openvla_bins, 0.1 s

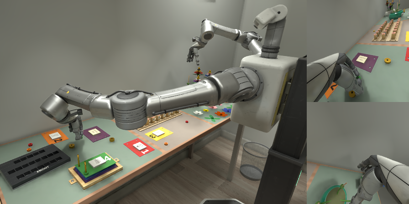R 277 -283 1461, -5 93 36, -31 -36 88, 104, tips 9 -10 133, 25 112 135, 7 113 135, -11 113 131. L -339 162 968, 18 91 38, 12 37 -92, 1, tips 18 -38 122, 18 -65 124, 7 -47 73, -11 -45 66. Base. Camera 569, 5 -93 -36

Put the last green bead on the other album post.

128 128 128 128 128 128 255 128 128 128 128 128 128 128 128 128 128 128 128 134 129 110 126 141 132 1 128 128 128 128 128 128 128 128 128 128 128 128 128 128 128
